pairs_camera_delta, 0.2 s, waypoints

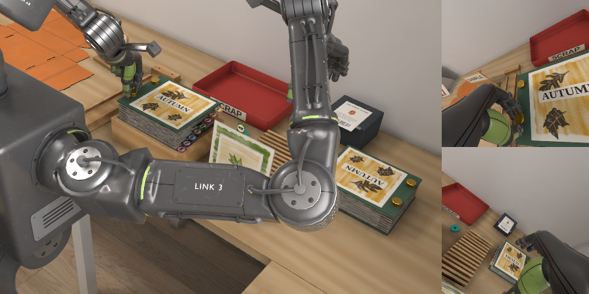R 162 -118 1027, -8 78 62, 60 -46 65, 96, tips 15 -12 123, 21 106 124, 4 106 125, -13 107 122, -28 104 102. L -216 -136 1315, -7 79 62, -20 59 -78, 12, tips 12 -34 124, 24 -62 125, 6 -59 124, -10 -42 56, -22 -41 51. Base. Camera 1632, 7 -78 -62

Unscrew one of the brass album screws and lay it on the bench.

R: position x=+0 y=+0 z=+0 | L: position x=+2 y=+1 z=+0 rotation rx=+1.6 ry=-20.9 rz=-15.6 grip=-12 thumb thumb_x=+9 thumb_y=-13 thumb_z=-4 index index_x=-2 index_y=+8 index_z=-3 middle middle_x=+0 middle_y=+3 middle_z=-1 ring ring_x=+0 ring_y=-1 ring_z=+0 little little_x=+0 little_y=+0 little_z=+0 | base forward=+0 left=+0 turn_left=+0.0
